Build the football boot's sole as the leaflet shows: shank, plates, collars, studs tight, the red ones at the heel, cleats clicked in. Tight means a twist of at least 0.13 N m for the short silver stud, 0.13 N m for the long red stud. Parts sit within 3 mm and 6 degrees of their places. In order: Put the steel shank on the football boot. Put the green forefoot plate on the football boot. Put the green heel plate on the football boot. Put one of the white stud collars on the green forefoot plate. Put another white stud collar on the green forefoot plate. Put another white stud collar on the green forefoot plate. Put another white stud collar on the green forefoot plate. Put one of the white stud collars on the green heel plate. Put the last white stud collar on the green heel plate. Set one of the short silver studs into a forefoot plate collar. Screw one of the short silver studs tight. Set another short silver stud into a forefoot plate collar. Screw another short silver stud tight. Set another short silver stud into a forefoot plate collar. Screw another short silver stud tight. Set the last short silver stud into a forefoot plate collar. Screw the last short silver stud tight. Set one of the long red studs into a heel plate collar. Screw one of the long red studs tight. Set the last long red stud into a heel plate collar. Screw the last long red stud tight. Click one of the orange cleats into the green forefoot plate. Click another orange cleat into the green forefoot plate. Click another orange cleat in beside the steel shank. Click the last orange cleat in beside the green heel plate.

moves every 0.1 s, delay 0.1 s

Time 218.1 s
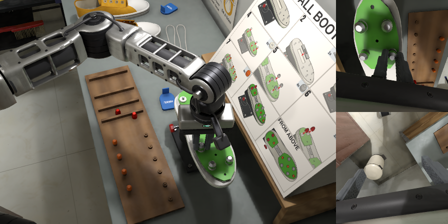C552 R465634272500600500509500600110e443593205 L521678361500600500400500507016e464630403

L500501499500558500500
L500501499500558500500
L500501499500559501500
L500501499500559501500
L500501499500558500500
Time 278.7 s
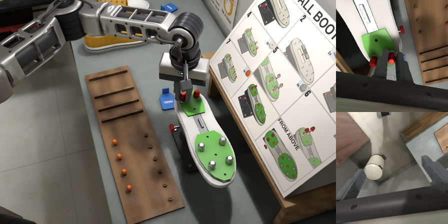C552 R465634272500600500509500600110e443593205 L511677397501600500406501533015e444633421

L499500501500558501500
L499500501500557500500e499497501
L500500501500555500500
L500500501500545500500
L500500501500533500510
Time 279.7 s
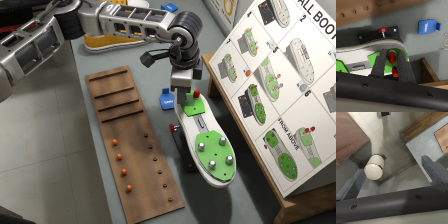C552 R465634272500600500509500600110e443593205 L511677398500600500508500600022e443633421

L501500499500447500500
L502500500500443500500
L502501500500442500500e501498500
L501501500500441500500
L500499501500441499500
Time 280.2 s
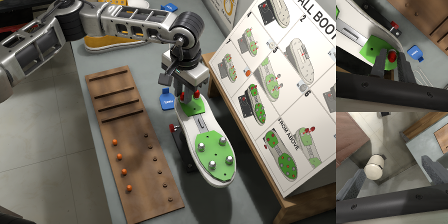C552 R465634272500600500509500600110e443593205 L512677397500600500423500564022e444633421

L500499501500442499500
L500500501500442500500
L500500500500441500500
L500500499500441500500
L500500500500442500500e499498501
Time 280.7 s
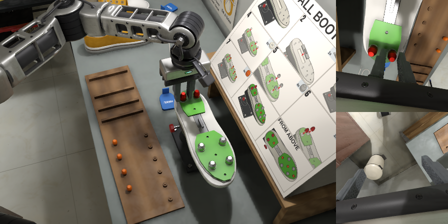C552 R465634272500600500509500600110e443593205 L512677398500600500409500458022e444633421

L500501500500442500500
L500500500500442500500
L500500500500442500500
L500500500500441500500
L500500500500441500500
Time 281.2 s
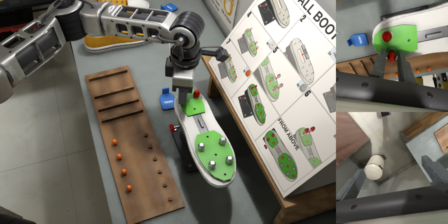C552 R465634272500600500509500600110e443593205 L512677398500600500498500400022e444633421

L500500500500442500500
L500500500500442500500e499498501
L500500500500441500500
L500500500500441500500
L500500500500442500500
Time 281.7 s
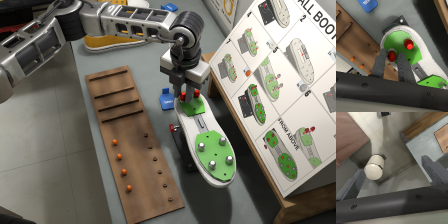C552 R465634272500600500509500600110e443593205 L512677398500600500590500455022e444633421

L500500500500442500500
L500500500500442500500
L500500500500444501500
L500500500500454501500e501496500
L500500500500467500486
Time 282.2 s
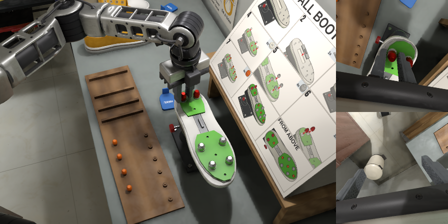C552 R465634272500600500509500600110e443593205 L512677398500600500580500560022e444634421

L500500500500482500500
L500500500500494500500
hold
hold
hold
L500500500500512500500
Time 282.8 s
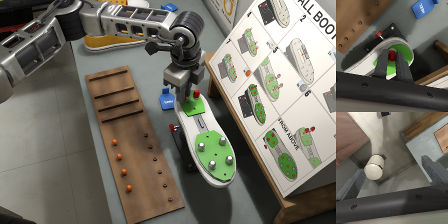C552 R465634272500600500509500600110e443593205 L512677398500600500557500582016e444633421

L500500500500526500500
L500500500500539500500
L500500500500549500500
L500500500500553500500
L500500500500554500500
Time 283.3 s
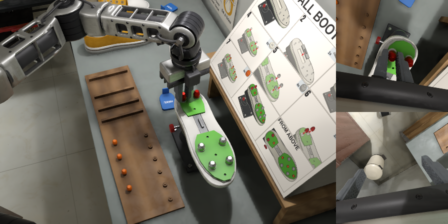C552 R465634272500600500509500600110e443593205 L512677398500600500592500539016e444633421

L500500500500554500500
L500500500500554500500
L500500500500555500500
L500500500500555500500
L500500500500554500500
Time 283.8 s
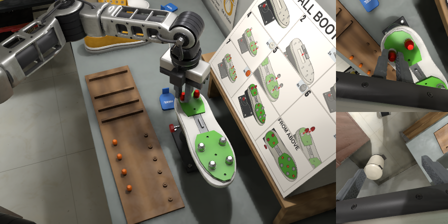C552 R465634272500600500509500600110e443593205 L512677398500600500580500440016e444634421

L500500500500554500500e499497501
L500500500500555500500
L500500500500555500500
L500500500500554500500
L500500500500554500500
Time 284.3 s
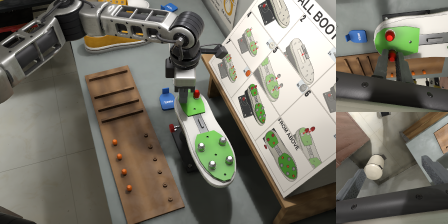C552 R465634272500600500509500600110e443593205 L512677398500600500488500401016e444633421

L500500500500554500500
L500500500500555500500
L500500499500555500500
L500500499500554500500e501497500
L500500499500554500500
